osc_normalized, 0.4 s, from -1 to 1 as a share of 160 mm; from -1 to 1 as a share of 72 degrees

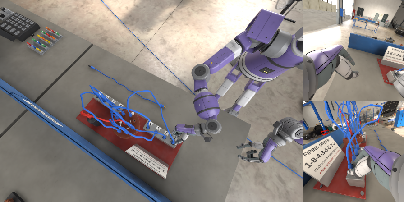R 686 -280 82, 71 -11 -69, -9 -99 6, 2, tips 21 34 124, 16 58 125, 7 45 62, -10 43 55. L 581 7 169, 30 -64 -71, -91 -42 0, 12, tips 15 -28 124, 16 -66 126, 6 -43 74, -10 -40 66. Base. Camera 821 -328 871, -32 -21 -92, -52 85 -1

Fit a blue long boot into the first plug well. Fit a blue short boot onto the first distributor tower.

[-0.006, 0.001, 0.102, 0.000, 0.000, 0.000, 0.91, 0.005, -0.220, 0.100, -0.039, 0.207, 0.111, 0.000, 0.000, 0.000, 0.000, 0.000, 0.000, 0.000, 0.000, 0.000, 0.000, 0.000, 0.000, 0.76, 0.000, 0.000, 0.000, 0.000, 0.000, 0.000, 0.000, 0.000, 0.000, 0.000, 0.000, 0.000, 0.000, 0.000, 0.000]
